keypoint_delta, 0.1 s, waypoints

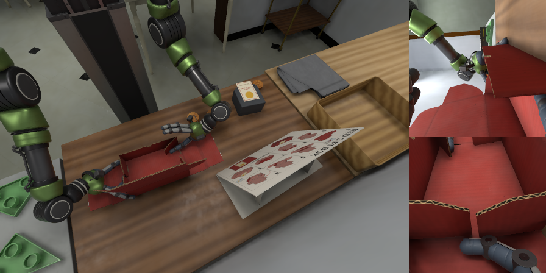R -279 721 192, 77 57 28, 36 -4 -93, 107, tips 0 -89 139, 12 83 142, -12 -12 129. L -117 648 321, -92 0 -40, 6 99 -14, 126, tips 0 75 145, 12 -74 147, -12 -74 147. Base. Camera 736, 3 88 47, 100 -3 0

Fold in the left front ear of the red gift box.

R501504500502503487495502516t500511507i500486506m500502503 L477503514500499498501499498t500500501i500500500m500500500 B500500500
